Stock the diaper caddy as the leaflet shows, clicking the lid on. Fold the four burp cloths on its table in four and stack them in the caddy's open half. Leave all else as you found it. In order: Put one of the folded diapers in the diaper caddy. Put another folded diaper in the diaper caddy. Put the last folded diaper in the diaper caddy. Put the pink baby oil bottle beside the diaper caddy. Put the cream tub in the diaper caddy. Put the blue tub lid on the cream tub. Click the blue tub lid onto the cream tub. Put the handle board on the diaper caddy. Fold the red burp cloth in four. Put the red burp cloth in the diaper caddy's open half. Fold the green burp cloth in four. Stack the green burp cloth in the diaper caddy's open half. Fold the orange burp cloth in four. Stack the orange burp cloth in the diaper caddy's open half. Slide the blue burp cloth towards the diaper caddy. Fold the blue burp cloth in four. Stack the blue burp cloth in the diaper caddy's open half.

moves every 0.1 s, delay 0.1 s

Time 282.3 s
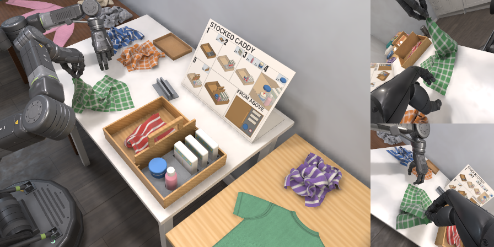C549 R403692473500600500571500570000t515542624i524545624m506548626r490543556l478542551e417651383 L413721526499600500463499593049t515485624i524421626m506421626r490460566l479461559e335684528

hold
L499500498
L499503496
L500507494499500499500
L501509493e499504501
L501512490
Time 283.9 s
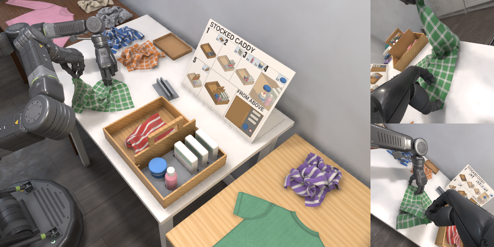C549 R403692473500600500571500570000t515542624i524545624m506548626r490543556l478542551e417651383 L416735516501600498463502593049t515485624i524421626m506421626r490460566l479461559e334692529

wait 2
L498500500
L498501500
L499502500
L499503500
L499503500
L498502500
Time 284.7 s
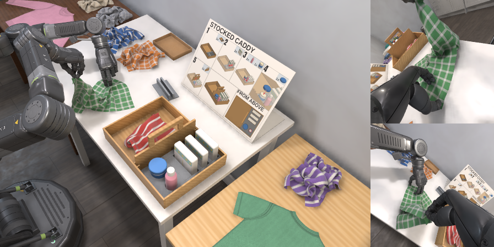C549 R403692473500600500571500570000t515542624i524545624m506548626r490543556l478542551e417651383 L416736516501600498463502593049t515485624i524421626m506421626r490460566l479461559e334693529

hold
hold
Lt500499501
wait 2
Lt500495500i500506500m500506500
L499500500
Lt500495500i500506500m500506500
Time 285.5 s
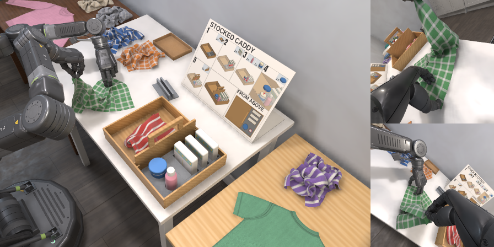C549 R403692473501600500571500570000t515542624i524545624m506548626r490543556l478542551e417651383 L416736516501600499463502593047t515484625i524423626m506422626r490460566l479461559e334693529

Lt500495500i500506500m500506500
Li500506500m500506500
Lt500495500i500506500m500506500
Lt500495500i500506500m500506500
Lt500494500i500506500m500506500
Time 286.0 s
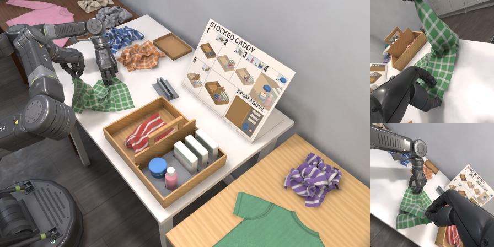C549 R403692473500600500571500570000t515542624i524545624m506548626r490543556l478542551e417651383 L416736517501600499463501593031t515478625i524433626m506432626r490460566l479461559e334693529

Lt500494500i500506500m500506500
Lt500494500i500506500m500506500
Lt500494499i500506499m500506499
Lt500494499i500507499m500506499
Lt500494500i500506500m500506500
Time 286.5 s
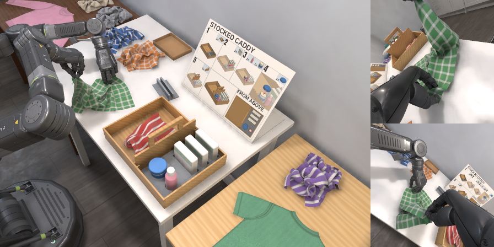C549 R403692473500600500571500570000t515542624i524545624m506548626r490543556l478542551e417651383 L416736517501600499463501593014t515471625i524442626m506441626r490460566l479461559e334693529

Lm500505500
Lt500496500i500505500m500505500
Lt500494500i500506499m500506500
Lt500494500m500505500
Lt500493500m500505500
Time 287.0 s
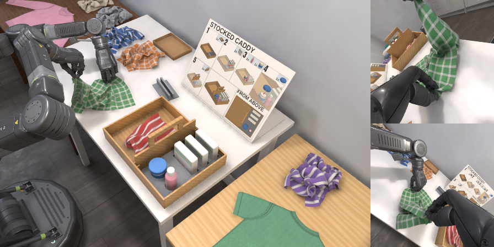C549 R403692473501600500571500570000t515542624i524545624m506548626r490543556l478542551e417651383 L416737516501600499463502593002t515465625i524449626m506448626r490460566l479461559e334693529

Lt501488497i498506498m500506497
Lt503473489i495513494m498514492r500500497l500499498
L498501500t505460480i493518491m497520487l501500497
Lt505457477i492519490m496521486l501499497
Lr500500497l501499497
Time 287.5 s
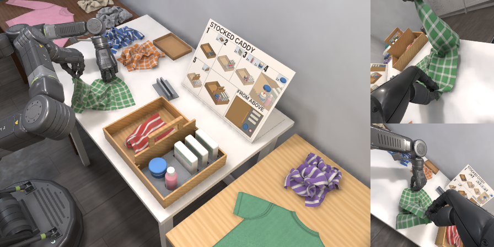C549 R403692473500600500571500570000t515542624i524545624m506548626r490543556l478542551e417651383 L416736516501600498463502593000t515465626i525452625m508450627r491460564l479461558e334693529

hold
Lr500500497l500500498
Lr499500497l500500498
Ll500500498
Lr500499497l500499498
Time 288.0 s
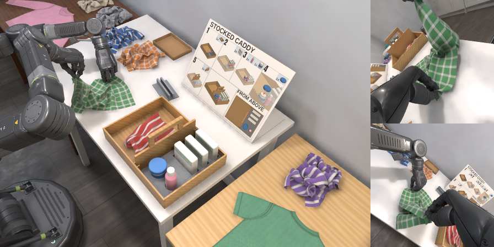C549 R403692473500600500571500570000t515542624i524545624m506548626r490543556l478542551e417651383 L416736516501600498463502593000t515464626i525452625m507450627r490460559l479460553e334693529

Lr500499498
L498500500r500499498l500499499
R499498501 L498497501500499500500r500499499l500499499
R499497501 L496493502500497500500
R498494502 L494485504500495500500r500499499
R498493502 L492479506500494500500r499499499
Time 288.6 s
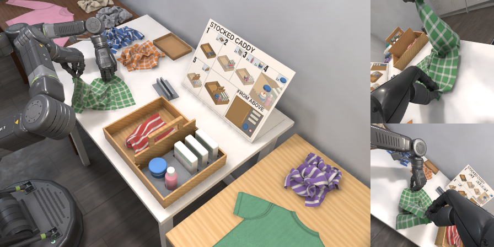C549 R403692474500600500571500570000t515542624i524545624m506548626r490543556l478542551e417651384 L415735517501600498461502592000t515464626i525452625m507450627r490458557l478458551e333693530

R498491503 L491473507500492500500e488485511
R498491504 L490470508500490500500e487482513
R498490504 L490468508501489500500
R498491504 L490468509500490501500
R499489504 L490467509500490500500
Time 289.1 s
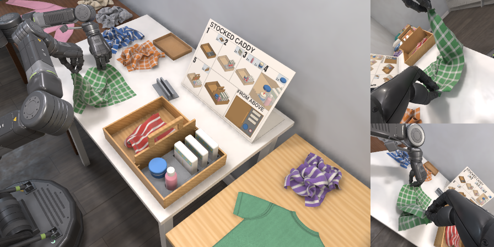C549 R402688475500600500571500570000t515542624i524545624m506548626r490543556l478542551e416649385 L411721521501600499447501585000t515464626i525452625m507450627r490458556l478458551e326686536

R498490503 L490468508500490500500
R498490503 L489468509501489500500
R498490504 L488470509501489501500
R498490505 L487472509500487500500e484482508
R498490505501500501500 L485473509500486500500e479484509
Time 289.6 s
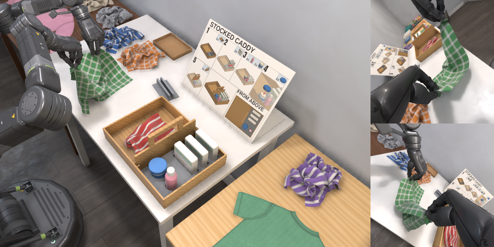C549 R402683478501600500571500570000t515542624i524545624m506548626r490543556l478542551e415647387 L406706526500600500432500573000t515464626i525452625m507450627r490458556l478458551e319678541

R497491505 L482475510500485500500e477486510
R497491506500500500500 L480478510500485500500
R497491506 L480479511500484500500
R497491506 L480479511500484500500
R497491506 L479479511500484500500
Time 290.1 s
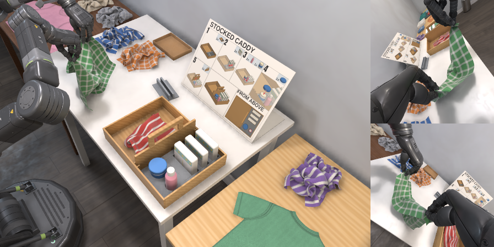C549 R401679481500600500571500570000t515542624i524545624m506548626r490543556l478542551e413645390 L397694531500600500414500552000t514464625i525452625m507450627r490458556l478458551e306671546

R496490506 L479479510500484500500
R497490506 L479479510500483500500
R497491506 L480479511500483500500
R497491505 L480479511500484500500e479487501
R497491505 L480479510500484501500e479485499
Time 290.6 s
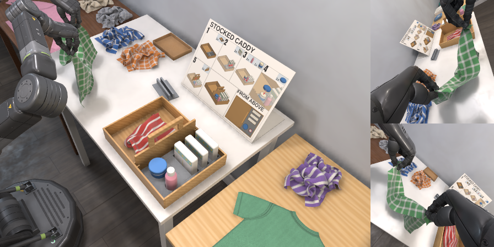C549 R400674484500600500571500570000t515542624i524545624m506548626r490543556l478542551e412643394 L387684537500600500403500525000t514464625i525452625m507450627r490458556l478458551e294666549

R497491505 L479480510500484501500
R498492506 L479481510500483500500
R498491506 L479481510500483500500
R497493505 L479483508501484500500
R497494505 L478487507501484500500
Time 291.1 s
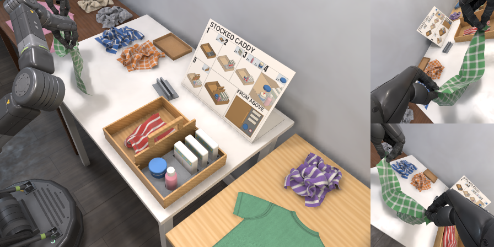C549 R398670488500600500571500570000t515542624i524545624m506548626r490543556l478542551e410641398 L376675543500600499400500495000t514464625i525452625m507450627r490458556l478458551e283660548

R498495505 L477490506500484500500
R498496505e496496505 L477492506500484501500
R498496505 L476493506500483501500
R498496504 L476494505500483500500
R497497504 L476494505500483500500
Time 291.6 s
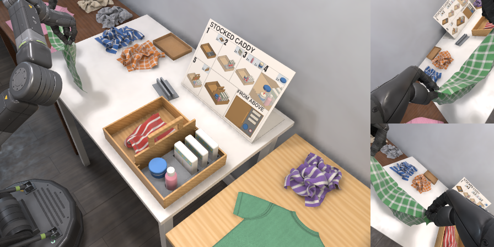C549 R398668491500600500571500570000t515542624i524545624m506548626r490543556l478542551e408639401 L364670547500600500406500467000t513464625i525452625m507450627r490458556l478458551e273658548

R497497504 L477494505501484500500
R498497505 L477494505501484501500e484495496
R499497504 L479495504500486501500
R499497503 L483495503500488500500
R499497501 L487496502500491500500
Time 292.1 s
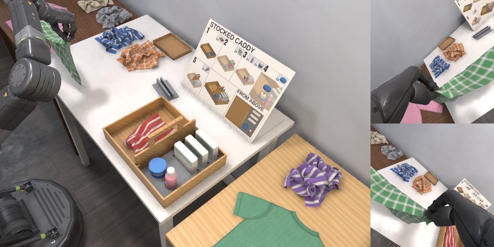C549 R396668494500600500571500570000t515542624i524545624m506548626r490543556l478542551e407639404 L353668550500600500418500442000t513464625i525452625m507450627r490458556l478458551e265656546

R499498500 L491497501500494500500
L496498500500497501500
hold
hold
hold
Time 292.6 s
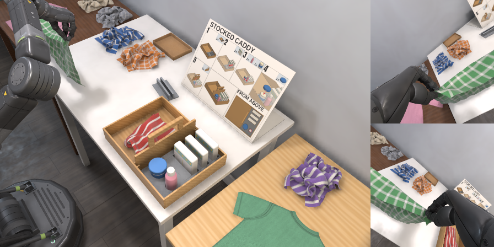C549 R396667495500600500571500570000t515542624i524545624m506548626r490543556l478542551e406639405 L350668551500600500423500436000t513464625i525452625m507450627r490458556l478458551e263656546

hold
hold
hold
R501499497 L501498497
hold
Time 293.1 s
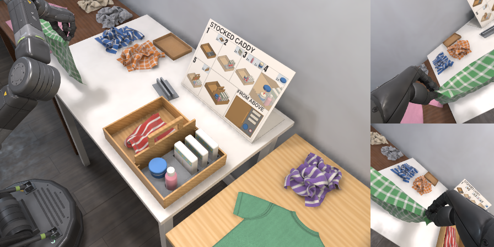C549 R396667495500600500571500570000t515542624i524545624m506548626r490543556l478542551e406639405 L350668551500600500423500437000t513464625i525452625m507450627r490458556l478458551e263656546

hold
hold
hold
hold
hold
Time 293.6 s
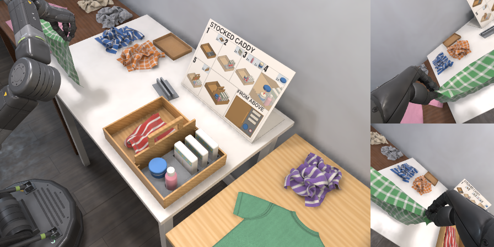C549 R396667494500600500571500570000t515542624i524545624m506548626r490543556l478542551e406639404 L350667550500600500423499437000t513464625i525452625m507450627r490458556l478458551e263656546

hold
hold
hold
hold
hold
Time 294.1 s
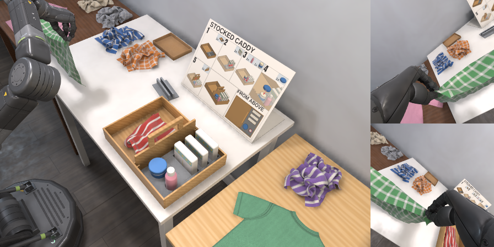C549 R396667494500600500571500570000t515542624i524545624m506548626r490543556l478542551e406639404 L350667550500600500423500437000t513464625i524452625m507450627r490458556l478458551e263656546

hold
hold
R498500497 L497500498
R497502495 L495502497
R494504492500501500500 L491504496
